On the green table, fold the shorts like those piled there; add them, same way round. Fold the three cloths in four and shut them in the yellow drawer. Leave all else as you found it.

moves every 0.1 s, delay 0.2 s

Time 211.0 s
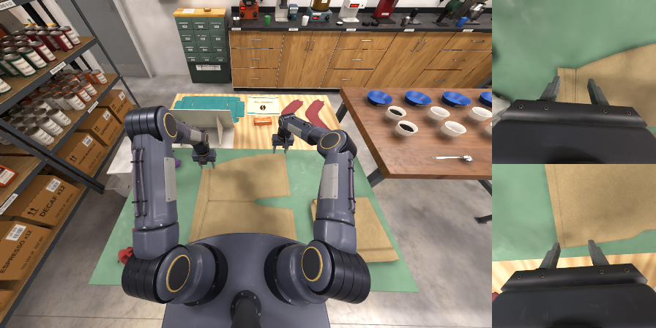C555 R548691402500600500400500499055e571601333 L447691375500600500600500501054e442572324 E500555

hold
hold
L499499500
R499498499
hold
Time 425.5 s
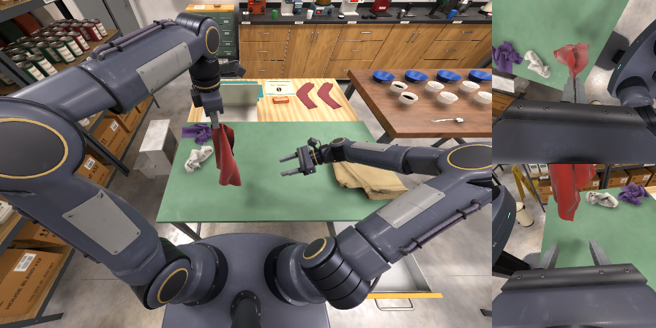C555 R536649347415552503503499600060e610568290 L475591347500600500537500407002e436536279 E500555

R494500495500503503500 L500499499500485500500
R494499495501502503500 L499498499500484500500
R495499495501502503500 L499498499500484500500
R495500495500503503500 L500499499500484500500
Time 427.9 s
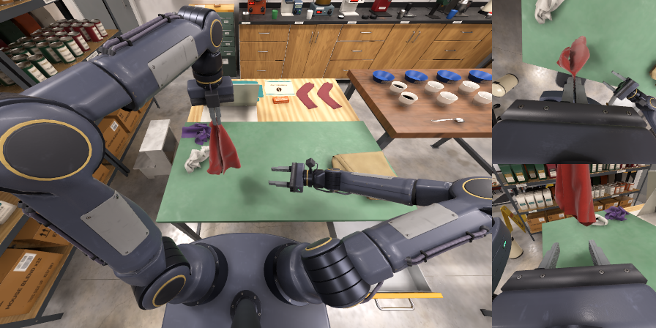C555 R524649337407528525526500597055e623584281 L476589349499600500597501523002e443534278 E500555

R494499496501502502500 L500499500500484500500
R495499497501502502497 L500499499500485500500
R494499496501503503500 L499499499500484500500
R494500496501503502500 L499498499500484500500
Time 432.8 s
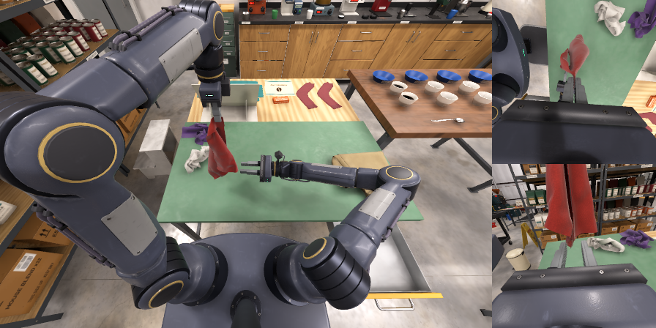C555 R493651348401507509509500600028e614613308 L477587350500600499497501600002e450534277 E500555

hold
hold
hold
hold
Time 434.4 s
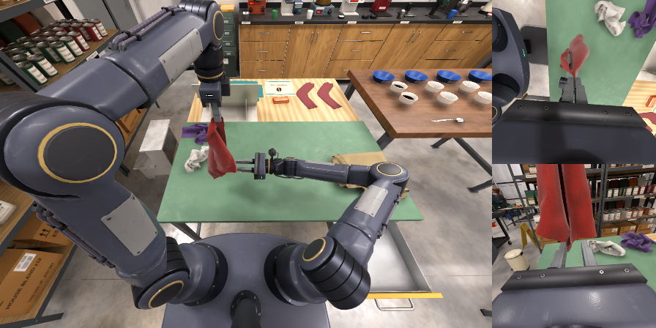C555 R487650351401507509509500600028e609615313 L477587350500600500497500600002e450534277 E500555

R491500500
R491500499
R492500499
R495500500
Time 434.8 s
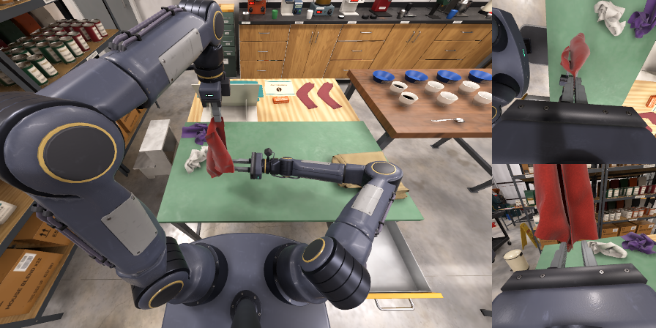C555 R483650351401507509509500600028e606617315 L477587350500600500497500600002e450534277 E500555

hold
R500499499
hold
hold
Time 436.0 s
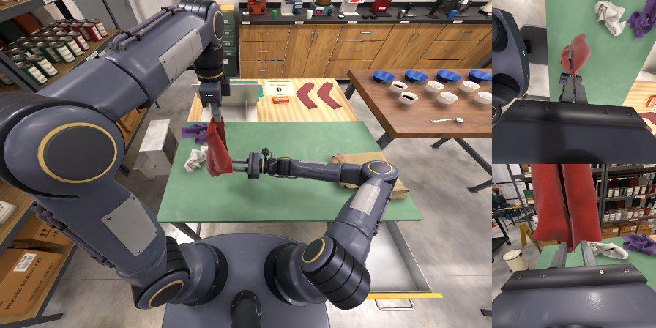C555 R481650351401507509509500600028e606618316 L477587350500600500497500600002e450534277 E500555

R495501500
hold
hold
hold
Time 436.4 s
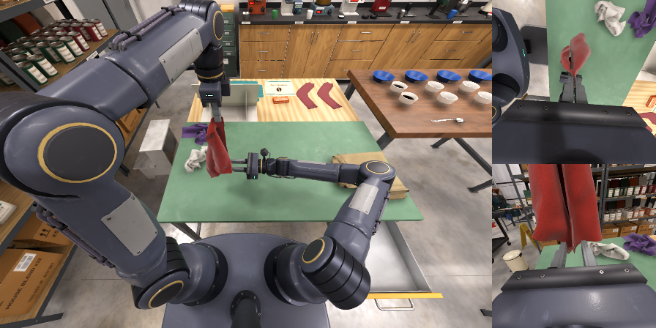C555 R480651352401507509509500600028e605619317 L477587350500600500497500600002e450534277 E500555

hold
hold
hold
hold
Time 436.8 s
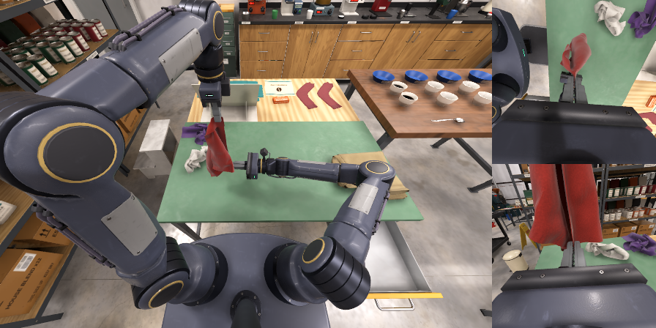C555 R479651352401507509509500600002e605619317 L477587350500600500497500600002e450534277 E500555

hold
hold
hold
hold
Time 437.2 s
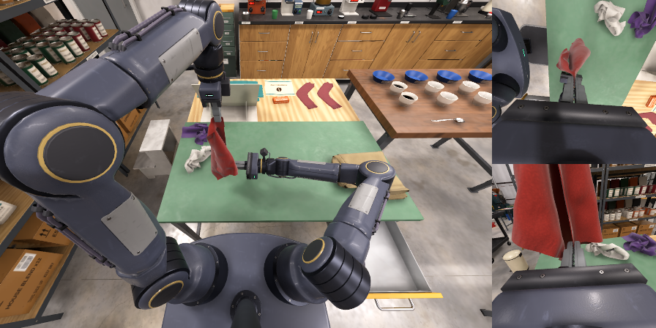C555 R479651352401507509509500600002e605619317 L477587350500600500497500600002e450534277 E500555

hold
hold
hold
hold
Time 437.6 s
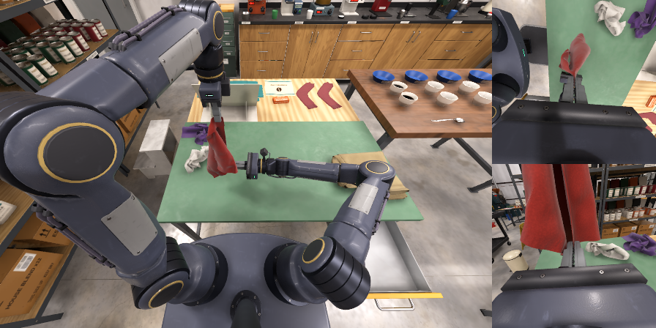C555 R479651352401507509509500600002e605619317 L477587350500600500497500600002e450534277 E500555

hold
hold
hold
hold
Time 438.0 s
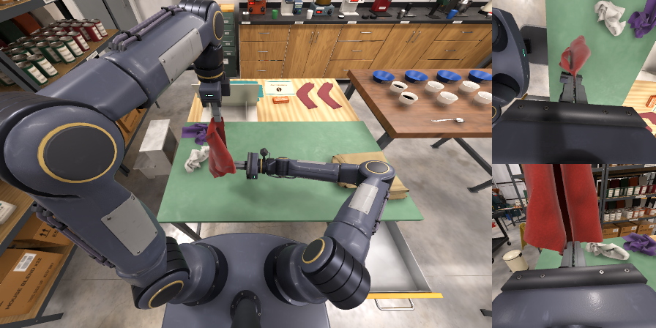C555 R479651352401507509509500600002e605619317 L477587350500600500497500600002e450534277 E500555

hold
hold
hold
hold
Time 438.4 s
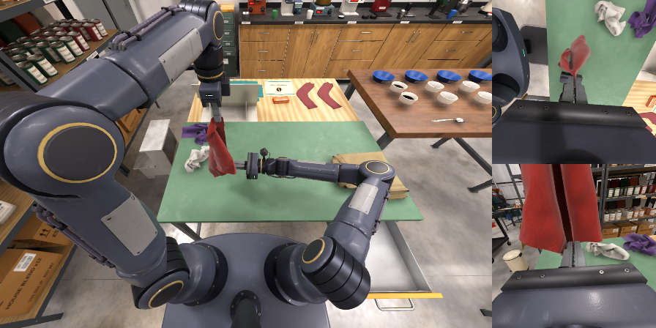C555 R479651352401507509509500600002e605619317 L477587350500600500497500600002e450534277 E500555

hold
hold
hold
hold
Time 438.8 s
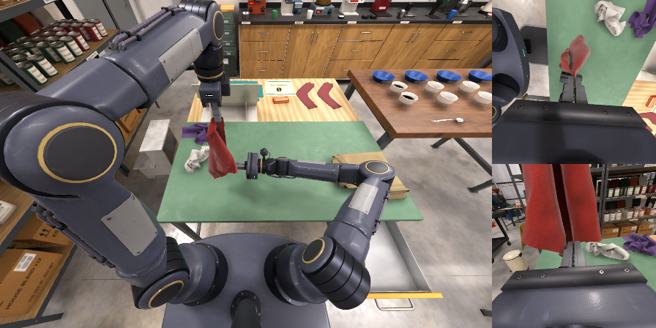C555 R479651352401507509509500600002e605619317 L477587350500600500497500600002e450534277 E500555

R501499498500500499500
R508498498500500495500 L496500498500499497500
R516497497499499490500 L492502497501499494500
R520496496499499487500 L490502497501500492500
R520495496499499486500 L491502497501500492500
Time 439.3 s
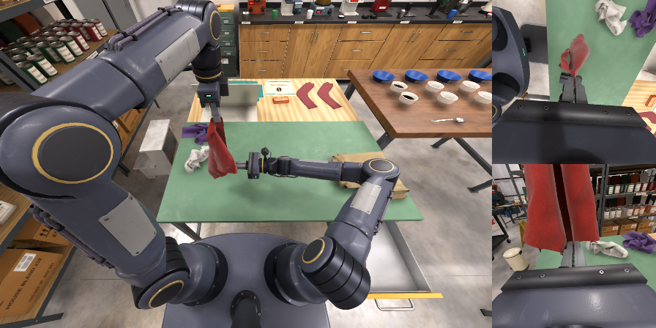C555 R483650351401515508508500600002e606610316 L476587349504600500496500600002e447534275 E500555

R520496497499499486500 L492502498500500493500
R519496496499499487500 L491502498500500493500
R520495497499499487500 L491503497500499493500
R519493497499498487500 L491505497501499493500
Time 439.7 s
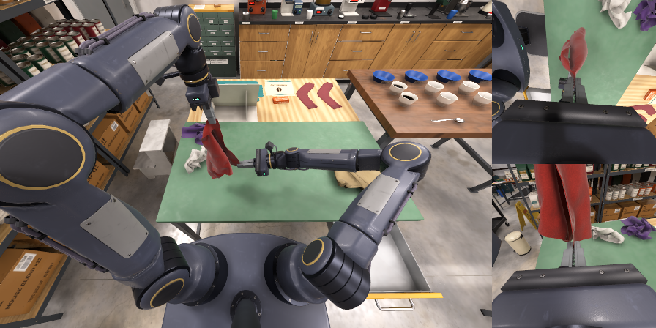C555 R491649350406532507507500600002e605592313 L473588349514599500497500600002e443533274 E500555

R519492497499498487500 L492506497501500493500
R519491498499499486500 L492507497500500492500
R519490498499499486500 L493507497500500492500
R519490498500499487500 L492508497501500493500
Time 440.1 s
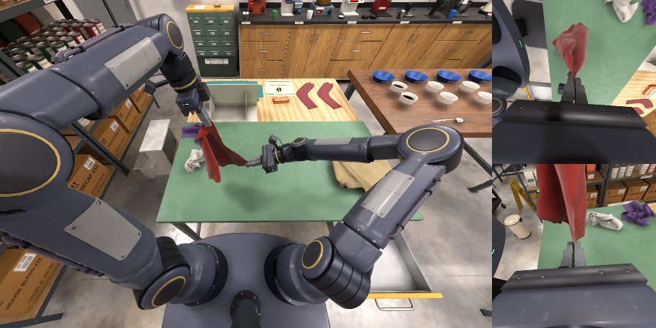C555 R500646349414550504505500600002e599572306 L469591348525597501496500600002e438533271 E500555

R520490498500499487500 L492508496501500493500
R519490497499499487500 L493508496500500493500
R517488497499498487500 L495509497500500493500
R515487498500498487500 L496511497500500493500
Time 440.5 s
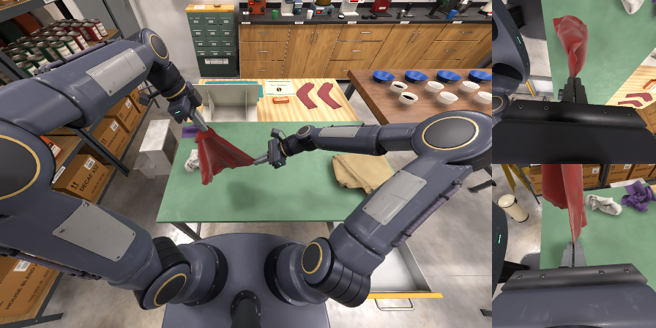C555 R509641349426567503504500600002e591556298 L466595347536593502496500600002e433533269 E500555

R514486498500499487500 L497512497500500493500
R515485498500499486500 L497512497500500493500
R515486497500499486500 L497512497501500493500
R515486497500499487500 L497512496501499493500
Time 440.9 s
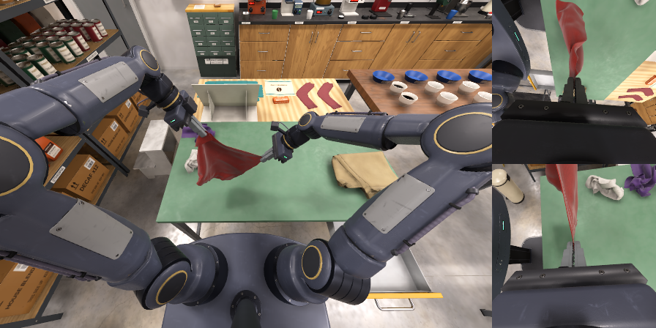C555 R516635348440580501502500600002e584547290 L465600346546589501496500600002e431534269 E500555

R514485498500499487500 L499512497500499492500
R512485498500499487500 L500512497500500492500
R511484498500499487500 L501514497500500493500
R510483497500499487500 L502515497500500493500
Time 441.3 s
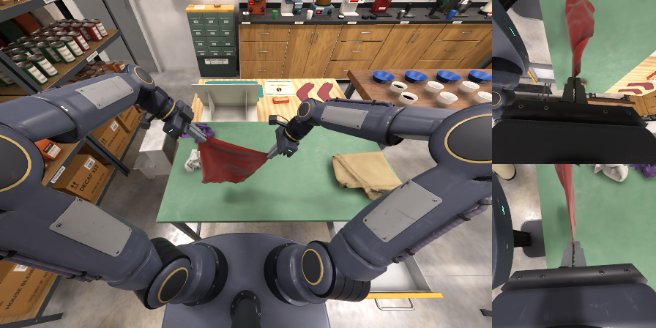C555 R523628348460592501500499600002e579542284 L464606346557582502496500600002e429534269 E500555

R509484497500498487500 L503514497500500493500
R509483498500498486500 L503515497501500493500
R510483498500499486500 L503515497501500493500
R509484498500499488500 L503513497500500493500
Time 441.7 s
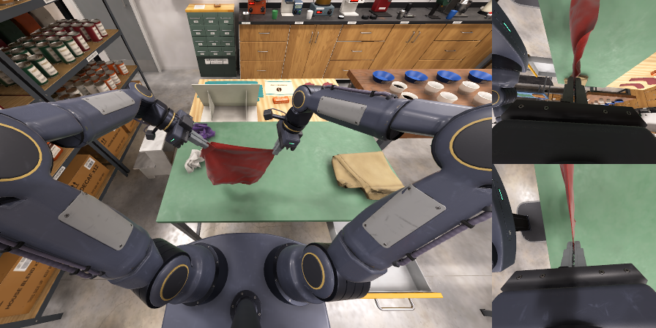C555 R527621347479598500498500600002e575539281 L465613345566575502496500600002e429535272 E500555

R505490498500499493500 L502507497
hold
hold
hold
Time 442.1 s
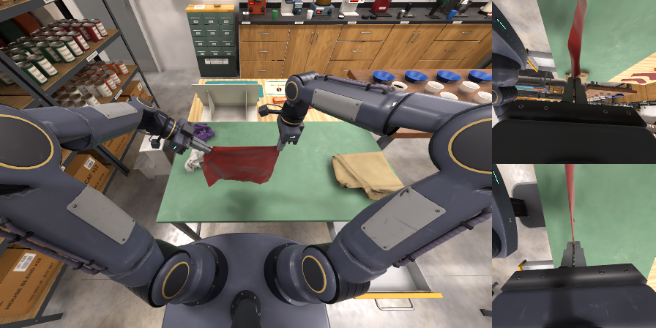C555 R530617346491600500497500600002e573539281 L466617344571571502496501600002e429536275 E500555

hold
hold
R501499499
hold
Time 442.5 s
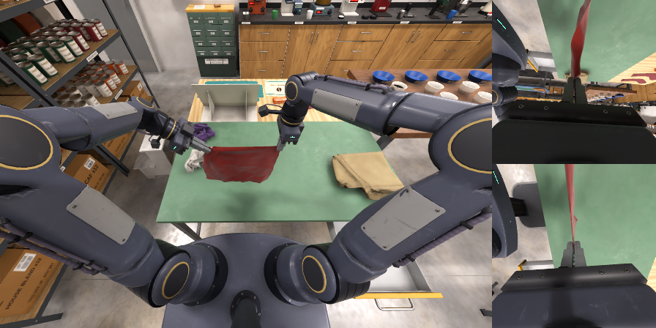C555 R530617346491600500497500600002e573539281 L466617344571571502496500600002e429536275 E500555

hold
hold
hold
hold
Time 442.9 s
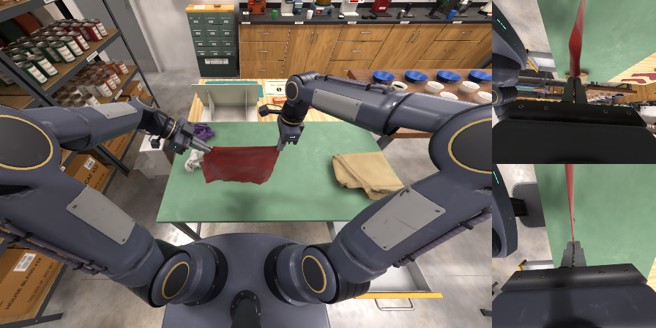C555 R530617346491600500497500600002e573539281 L466617344571571502496500600002e429536275 E500555

hold
hold
hold
hold
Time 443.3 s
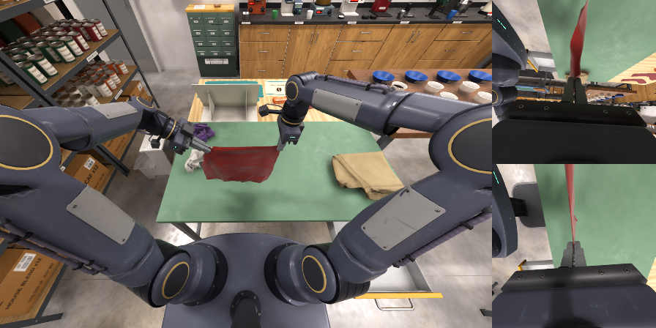C555 R530617346491600500497500600002e573539281 L466617344571571502496500600002e429536275 E500555

hold
hold
hold
hold
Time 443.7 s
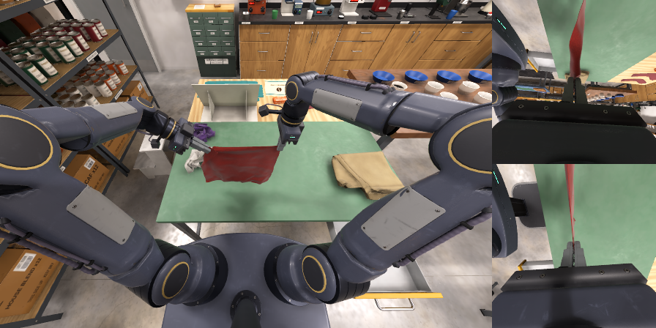C555 R530617346491600500497500600002e573539281 L466617344571571502496500600002e429536275 E500555

hold
hold
hold
hold
hold
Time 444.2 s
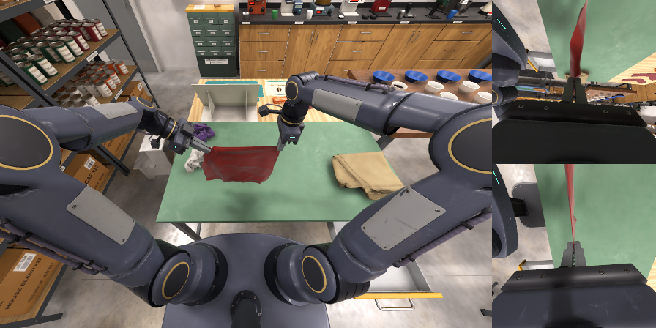C555 R530617346491600500497500600002e573539281 L466617344571571502496500600002e429536275 E500555

hold
hold
hold
R507505512 L506505513
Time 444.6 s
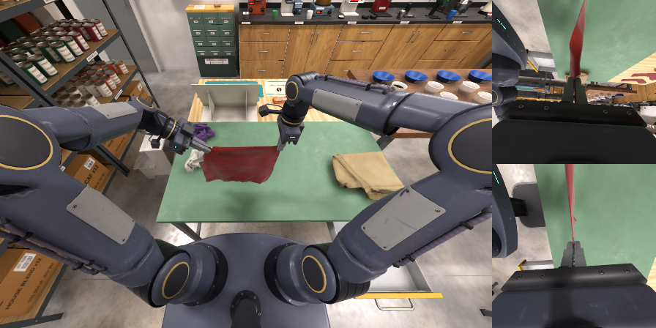C555 R530617346491600500497500600002e573539281 L466617344571571502496500600002e429536275 E500555

R514511526 L513511527
R517514534 L517514534
R517513533 L516513533501500500500e517512534
R516512531501500499500 L516511532
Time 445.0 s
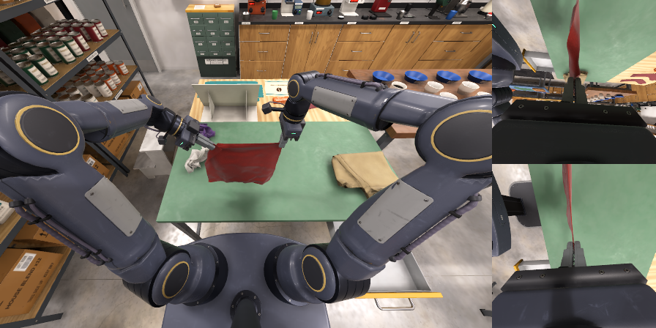C555 R534621356491600499497501600002e573542288 L470621354570571502497501600002e433539285 E500555

R515512529 L516511531
R512514524 L512514525
R509516517 L509516518
R505518508 L504518509
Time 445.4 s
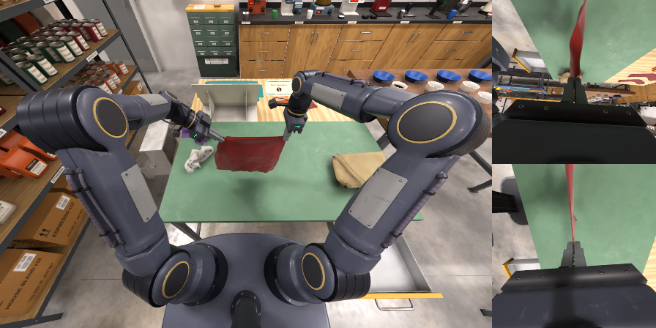C555 R540626368491600500497500600002e572546296 L476626366570571502497500600002e438543296 E500555

R502520500 L501520501
R500519492 L500518492
R500516486 L500516486
R500514484 L499515484
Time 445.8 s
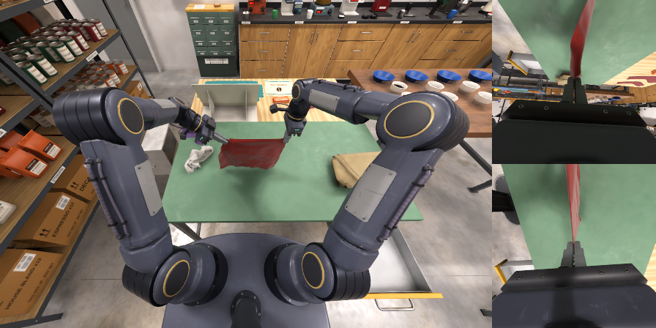C555 R542636370491600500497500600002e573550301 L478636368571571502497500600002e439548303 E500555

R500514483 L499514483
R501514482 L500514483
R501513481 L500513482
R501512481 L500512481
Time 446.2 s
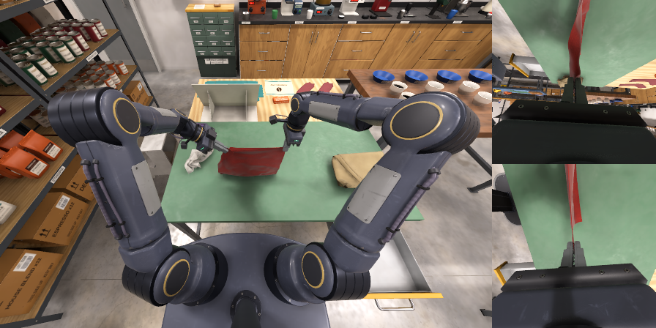C555 R542642364491600500497500600002e574549299 L478642362571571502497500600002e438548302 E500555

R501512481 L500512481
R500511482 L500512481
R500512481 L500512481
R501512481 L500512481
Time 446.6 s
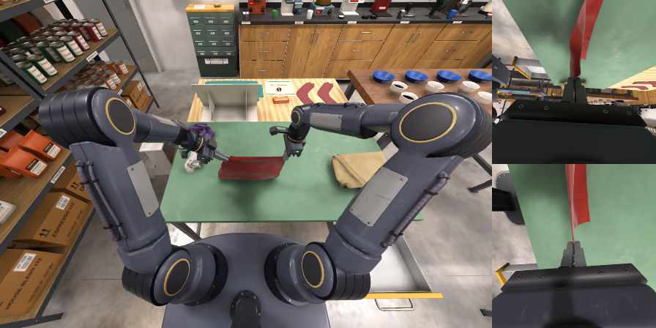C555 R542648356492600500497500600002e575547296 L479648354571571503497500600002e436547301 E500555

R501512481 L500512481
R501512481 L500512481
R500512481 L500512481
R500512481 L500512481
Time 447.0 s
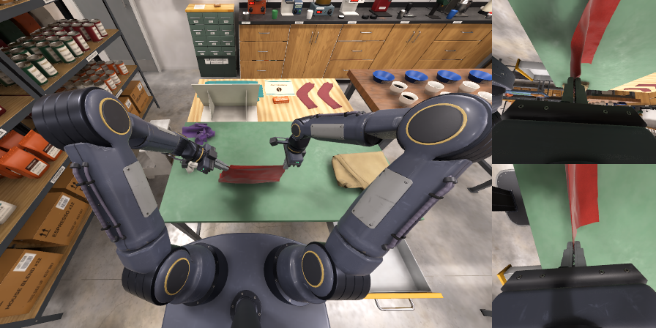C555 R542653349492600500497500600002e576546294 L479653347571571503497500600002e435547301 E500555

R501512482500499500500 L500512482
R501512481 L501513481
R500512481 L501512481e500503505
R500512482 L500512481e499503505
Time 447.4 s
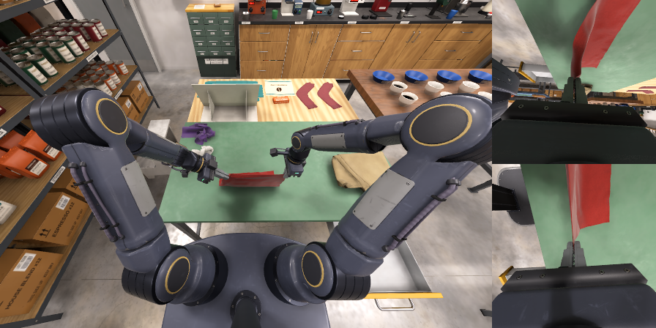C555 R543660340492600500497500600002e576545293 L479660338571571503497500600002e433548301 E500555

R501512482 L500513482e497505505
R500512481 L500513481
R500512481 L500512481
R500512480 L500511481
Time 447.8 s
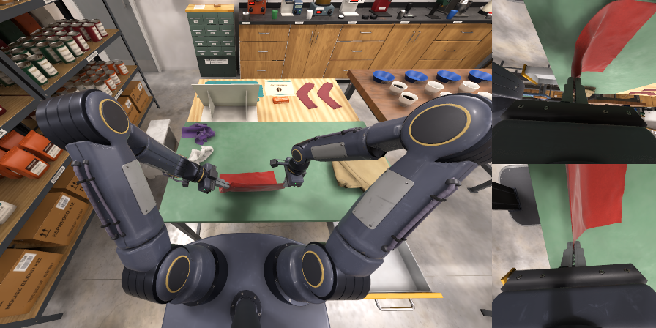C555 R543665333492600500497500600002e576545293 L479665331571571503497500600002e432549303 E500555

R501511480 L500511481
R501510480 L500511480
R500510480 L500510479
R500510480 L500510480
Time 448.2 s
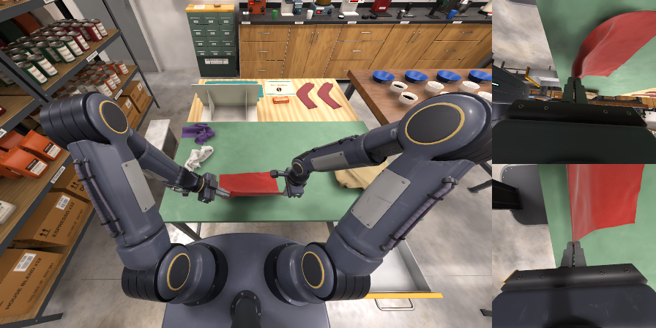C555 R543670325492600500497500600002e575545293 L480670323571571503497500600002e429552305 E500555

R500509481 L501509482
R501506488 L500506488
hold
R500499499 L500499498
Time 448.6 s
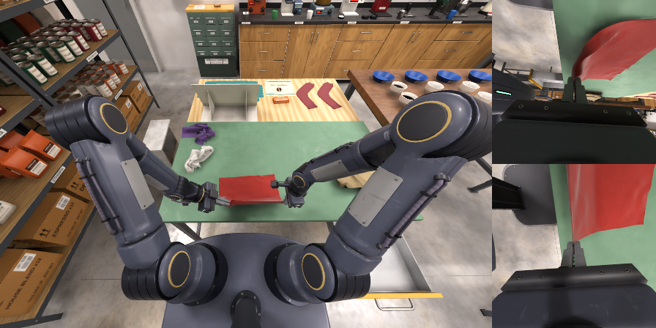C555 R543674317492600500497500600002e573545295 L480674315571571502497500600002e426556308 E500555

hold
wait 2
L500500500
R501500500
hold
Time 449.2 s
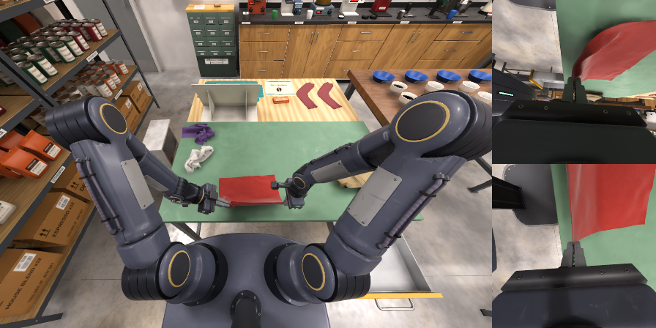C555 R543675317492600500497500600002e572545295 L480674315571571502497500600002e425556308 E500555

hold
L500499499
hold
R499499503500499500500 L500499502
R498497510 L498497507500499502500
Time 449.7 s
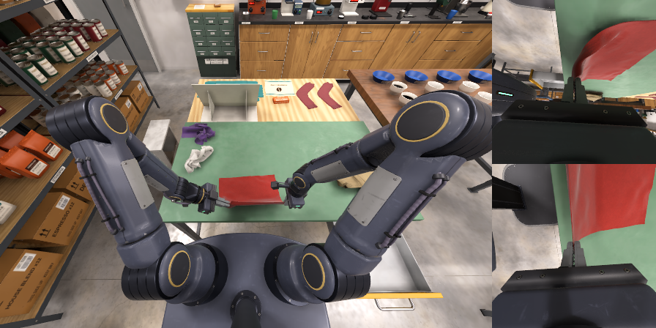C555 R544675317492600500497500600002e573545295 L480674315571571502497500600002e425556308 E500555

R497496515500498501500 L497496511500498502500
R496496517500497501500 L497496513500497502500
R496497518e499504507 L497497513500497503500
R497497517499498500500 L497497512500498503500
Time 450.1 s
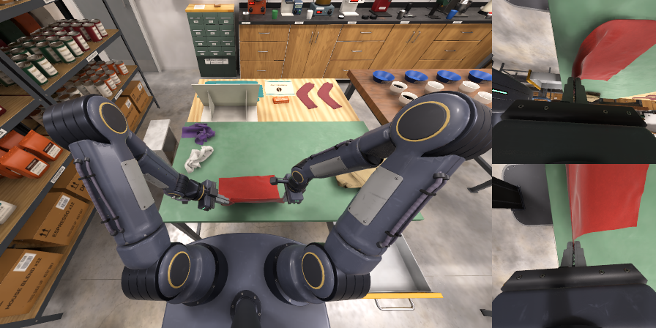C555 R542674322491600500494500600002e574546296 L479673319569572504495500600002e427554307 E500555

R497498516498498500500 L497498513499499501500
R497500516496499500500 L497501514497499500500
R497502516494500500500 L497503516496499500500
R498503516493500500500 L498503516495500500500
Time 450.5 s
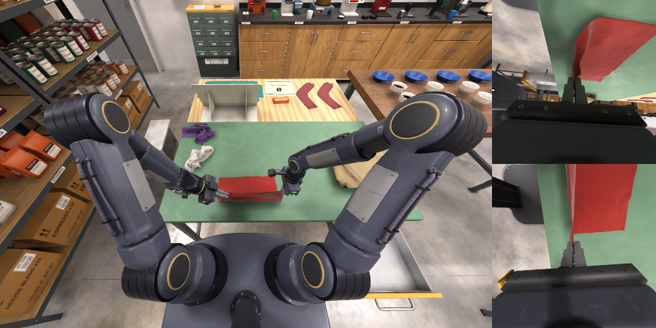C555 R541673331491599495492504600002e574549301 L478673326567574504492502600002e430553307 E500555

R498503516493500499500 L498502516495500500500
R498503515494500499500 L498502515496500500500
R497503515494500500500 L497502515496500500500
R498503515493500500500 L497503515496500500500
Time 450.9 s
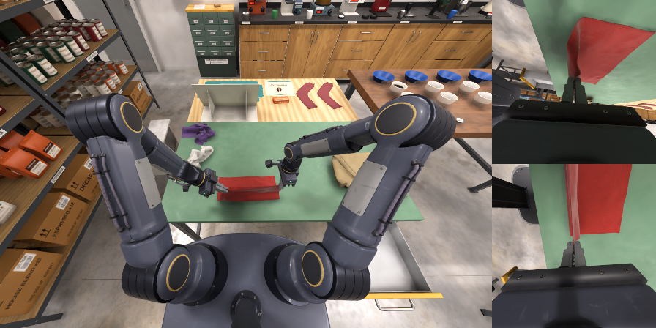C555 R540674337492599486492513599002e574554306 L477674332567574499492509599002e433555310 E500555

R498505515493500500500 L498505515496500500500
R498508514493500500500 L498508514496500500500
R498509513494500499500 L498509513496499500500
R498510512494500499500 L498510512496499500500
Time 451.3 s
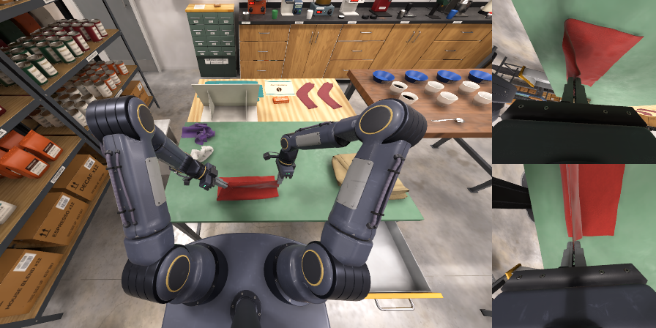C555 R539677345491596475492525597002e573563315 L476677340567574493492516598002e437560315 E500555

R498510512493500500500 L497510512497500500500
R498510512493500500500 L497510513496500500500
R498510512493500500500 L498510513496500500500
R498510512494500500500 L498510512497500500500
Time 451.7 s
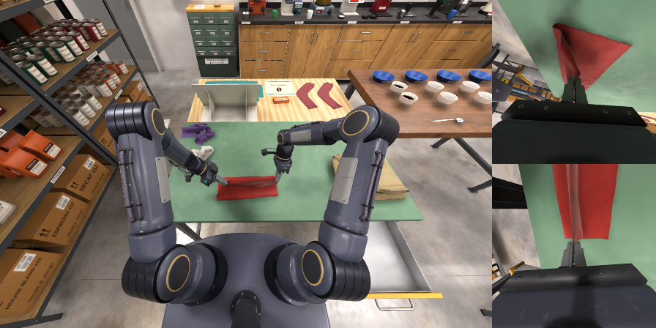C555 R538682351492593465492535593002e571572323 L475682346567573489492522597002e439567321 E500555

R499511512495500499500 L498510511497500500500
R499512511495500499500 L498512510497500500500
R499513510495500500500 L498513510498500500500
R499513510496500500500 L499513511498500500500
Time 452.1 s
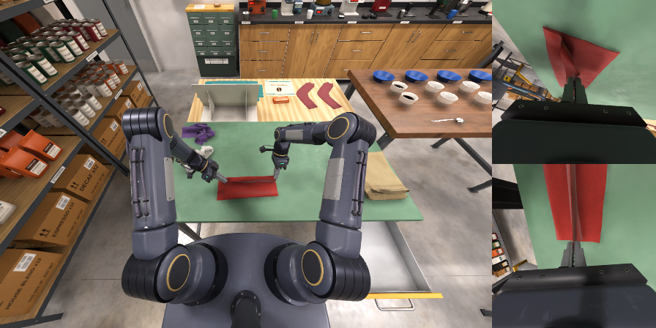C555 R537686356493590457492542590002e568580327 L474686351567573485492527596002e440572324 E500555

R499513510496500500500 L499513511498500500500
R499513510496500500500 L498513510498499500500
R499510507497500500500 L499510507
R499504503 L500504503
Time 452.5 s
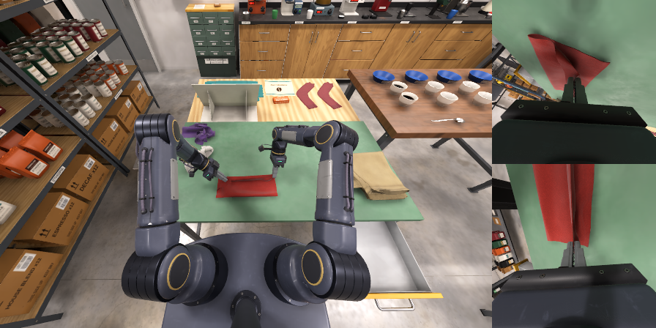C555 R536692361492587451492548587002e565591332 L473692356567572483492530595002e441580328 E500555

R500500500 L500499500500500500500
hold
hold
R500501496 L499501502
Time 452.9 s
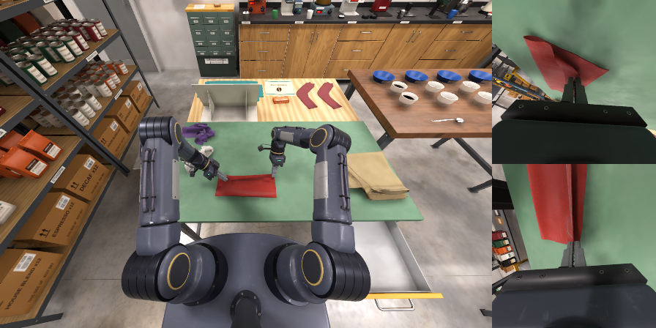C555 R536694362492586450492550586002e563596334 L473694357568572483492531595002e441583330 E500555

R500503493 L497503504
R501504491 L497503505e504509504
R501504491 L498502505
L499501503
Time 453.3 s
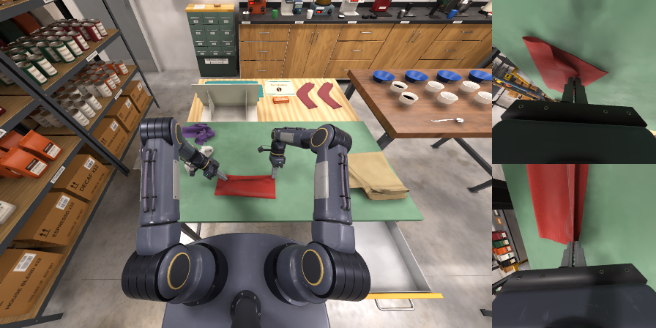C555 R536695361492586450492550586002e563595333 L472695359568572483492531595002e440584330 E500555

R501500498
hold
hold
L499499499500500500511
hold
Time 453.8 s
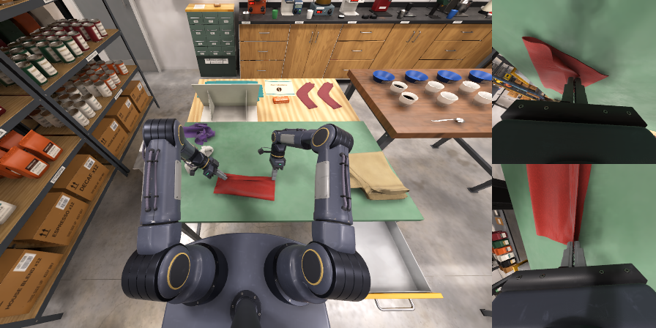C555 R536696359492586450492550586002e564595333 L472696360568571483492531595002e441586331 E500555

hold
hold
L500499500500500501509
L499498502
